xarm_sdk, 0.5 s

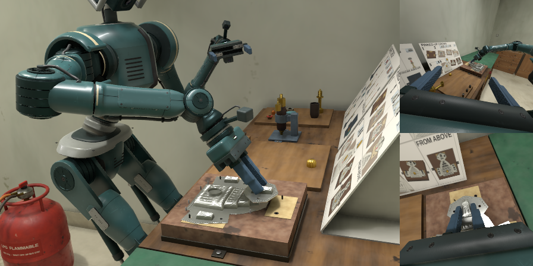R 566 -344 86, 62 -1 -79, -1 -100 1, 21. L 338 229 278, 49 -87 -7, -87 -48 -12, 110. Base. Camera 757 -1074 448, -38 87 -31, 93 37 -7
right.set_servo_cartesian([566.3, -344.2, 86.1, 179.2, -38.1, 0.0])
right.set_gripper_position(163)
left.set_servo_cartesian([337.9, 229.4, 278.0, -120.2, -82.0, -120.6])
left.set_gripper_position(850)
base.move(0.0, 0.0, 0.0)

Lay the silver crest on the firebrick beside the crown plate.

right.set_servo_cartesian([590.4, -343.3, 80.1, 179.3, -38.0, 0.1])
right.set_gripper_position(1)
